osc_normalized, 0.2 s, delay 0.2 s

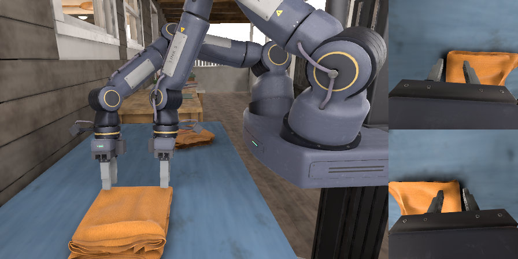R 571 60 48, 0 20 -98, 0 -98 -20, 42. L 421 59 47, 4 20 -98, 1 98 20, 44. Base. Camera 359 650 363, -3 -96 -28, -100 4 -2

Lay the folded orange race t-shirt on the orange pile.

[0.001, 0.002, -0.057, 0.000, 0.000, 0.000, 0.23, -0.001, 0.005, -0.049, 0.001, 0.015, 0.013, 0.21, 0.000, 0.000, 0.000]
